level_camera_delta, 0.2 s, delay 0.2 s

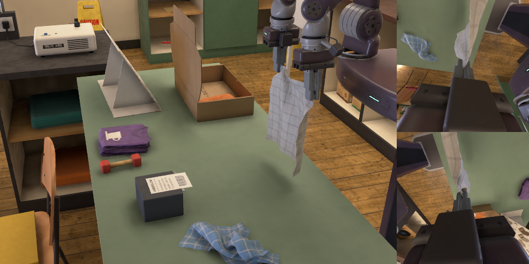R 238 505 1379, 0 100 0, -97 0 -26, 2. L 294 505 1165, 3 99 -14, 97 0 25, 5. Base. Camera 815, 0 47 89, 100 1 0

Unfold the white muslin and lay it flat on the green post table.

R500500500500500500502 L500500500500500500498 B500500500
